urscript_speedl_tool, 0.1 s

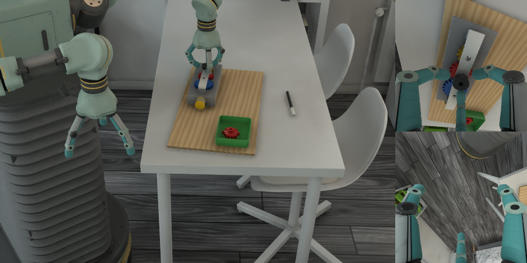R -225 812 1067, 0 100 0, 83 0 56, 142, tips 0 -82 147, 71 41 147, -71 41 147. L 35 946 1645, 1 100 0, 78 -1 62, 45, tips 0 31 132, 26 -15 132, -26 -15 132. Camera 1030, 0 59 81, 100 -1 0

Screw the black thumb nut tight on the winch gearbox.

speedl(in_tool([0.000, 0.000, 0.000, 0.00, 0.00, 0.00]), a=5) # right
rq_move(0) # right
set_thumb([0.000, 0.000, 0.000]) # right
set_index([0.000, 0.000, 0.000]) # right
set_middle([0.000, 0.000, 0.000]) # right
speedl(in_tool([0.003, 0.001, 0.006, -0.01, -0.02, -2.18]), a=5) # left
rq_move(174) # left
set_thumb([0.000, 0.000, 0.000]) # left
set_index([0.000, 0.000, 0.000]) # left
set_middle([0.000, 0.000, 0.000]) # left
